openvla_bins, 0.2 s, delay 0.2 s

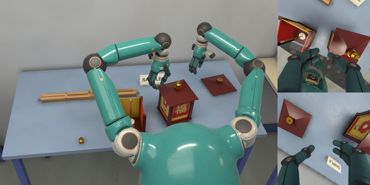R 307 -129 1694, -3 73 68, -61 52 -59, 48, tips 0 -33 146, 12 32 146, -12 32 146. L 93 -40 1484, -3 73 68, 84 -35 41, 20, tips 0 19 144, 12 -19 146, -12 -19 146. Base. Camera 1241, 3 -73 -68

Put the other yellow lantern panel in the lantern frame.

144 130 141 126 173 170 98 128 128 128 128 128 128 128 128 128 92 119 147 129 103 106 49 128 128 128 128 128 128 128 128 128 128 128 128
